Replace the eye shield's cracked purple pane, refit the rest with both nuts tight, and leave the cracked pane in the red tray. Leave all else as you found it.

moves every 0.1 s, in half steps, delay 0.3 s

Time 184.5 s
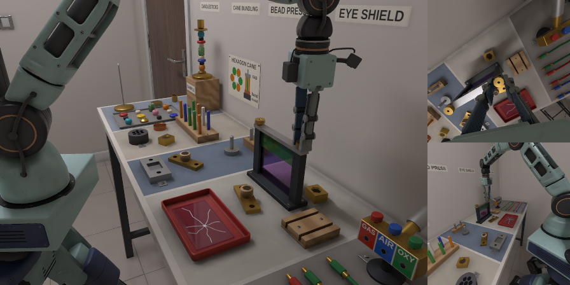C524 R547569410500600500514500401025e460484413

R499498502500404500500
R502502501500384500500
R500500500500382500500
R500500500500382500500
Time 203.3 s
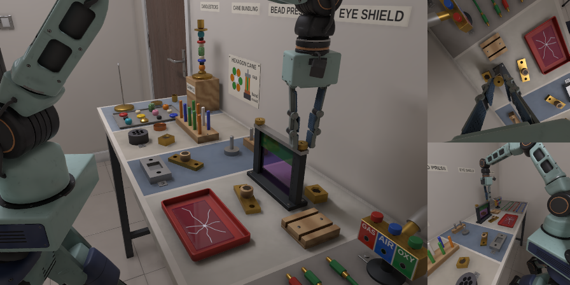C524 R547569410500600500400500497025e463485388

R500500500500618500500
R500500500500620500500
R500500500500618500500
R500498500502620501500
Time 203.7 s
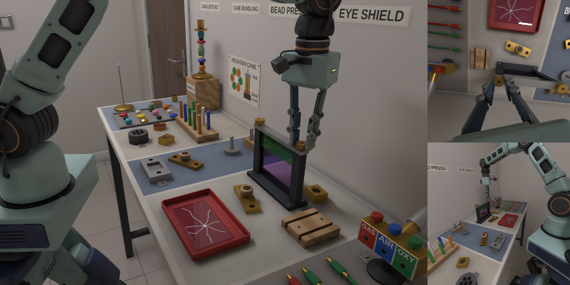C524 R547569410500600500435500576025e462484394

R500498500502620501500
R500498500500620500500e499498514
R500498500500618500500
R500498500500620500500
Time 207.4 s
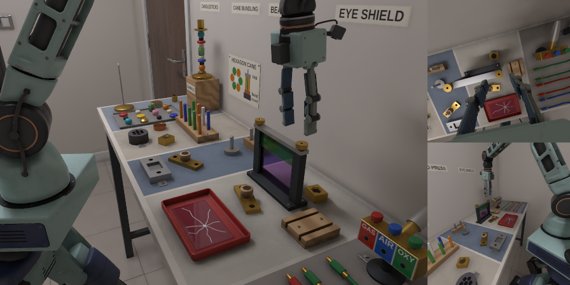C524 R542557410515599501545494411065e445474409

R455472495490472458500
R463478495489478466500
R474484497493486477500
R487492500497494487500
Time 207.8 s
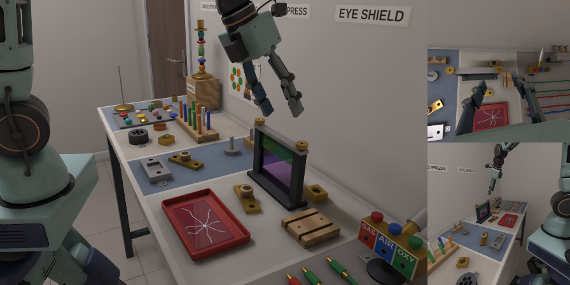C524 R531550409548587504558471424069e414464398

R496498499498498496500
hold
hold
hold
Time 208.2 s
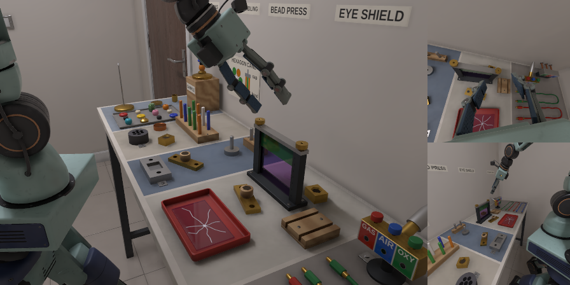C524 R525546408564576506560455433069e399464391

hold
hold
R502502501
hold
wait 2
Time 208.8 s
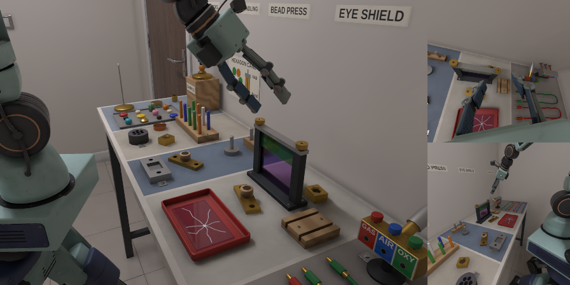C524 R525546408564576506560455434069e399464391

hold
hold
hold
hold
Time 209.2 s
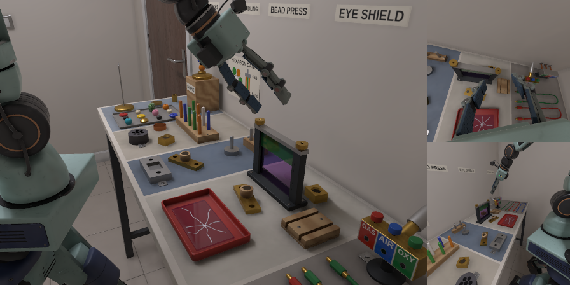C524 R525546408564576506560455434069e399464391

hold
hold
hold
hold
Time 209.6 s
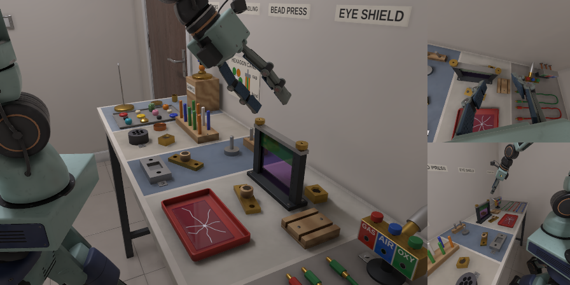C524 R525546408564576506560455434069e399464391

hold
hold
hold
hold
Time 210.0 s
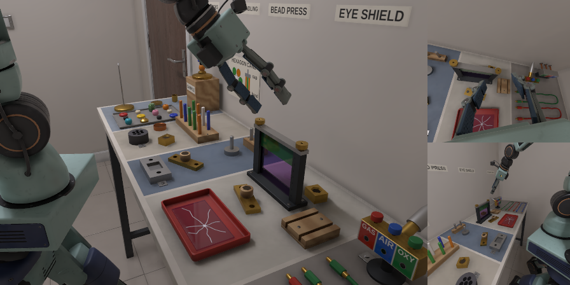C524 R525546408564576506560455434069e399464391

done
